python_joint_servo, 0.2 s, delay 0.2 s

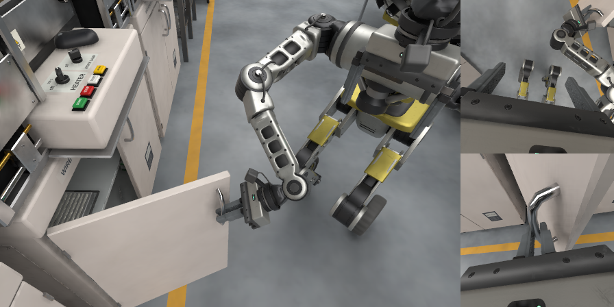R joints 83 4 -112 73 -144 94 -59, 585 -96 588, 65 -55 -52, -65 -76 0, 12. L joints 133 23 -95 80 128 -108 61, 402 95 941, 0 0 -100, 0 -100 0, 110. Torso joints 105. Camera 834 166 1225, -49 -46 -74, -71 71 2
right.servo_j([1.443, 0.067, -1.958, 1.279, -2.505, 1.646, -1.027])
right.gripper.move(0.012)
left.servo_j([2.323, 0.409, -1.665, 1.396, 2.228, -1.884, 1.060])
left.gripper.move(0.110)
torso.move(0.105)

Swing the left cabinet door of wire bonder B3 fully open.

right.servo_j([1.403, -0.125, -1.951, 0.960, -2.492, 1.559, -1.124])
right.gripper.move(0.026)
